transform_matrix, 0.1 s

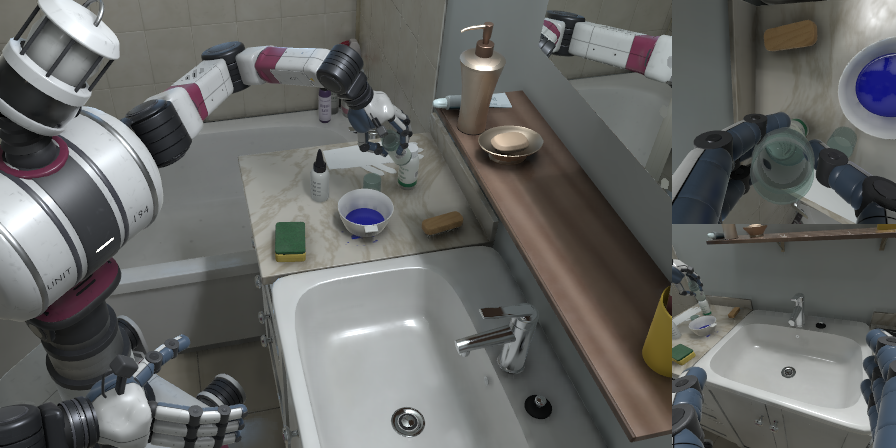R 482 -110 320, 38 88 -28, 92 -39 0, 126, tips 0 -75 145, 23 74 147, 0 74 147, -23 74 147. L 359 635 186, 35 38 -85, -61 -60 -52, 32, tips 0 25 144, 23 -4 146, 0 -25 146, -23 -17 147. Camera 893 -461 1084, -38 62 -68, 85 53 1
right matrix: 0.110 0.920 0.377 0.482 0.263 -0.392 0.881 -0.110 0.959 0.002 -0.285 0.320; gripper: 0.126; thumb: 0.000 -0.075 0.145; index: 0.023 0.074 0.147; middle: 0.000 0.074 0.147; ring: -0.023 0.074 0.147
left matrix: 0.710 -0.608 0.355 0.359 -0.704 -0.600 0.381 0.635 -0.019 -0.521 -0.854 0.186; gripper: 0.032; thumb: 0.000 0.025 0.144; index: 0.023 -0.004 0.146; middle: 0.000 -0.025 0.146; ring: -0.023 -0.017 0.147

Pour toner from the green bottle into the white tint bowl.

right matrix: 0.110 0.920 0.377 0.482 0.263 -0.393 0.881 -0.110 0.959 0.002 -0.285 0.320
left matrix: 0.614 -0.714 0.336 0.353 -0.779 -0.480 0.403 0.626 -0.126 -0.509 -0.851 0.159; gripper: 0.017; thumb: 0.000 -0.006 0.129; index: 0.023 0.009 0.139; middle: 0.000 -0.006 0.139; ring: -0.023 0.005 0.137
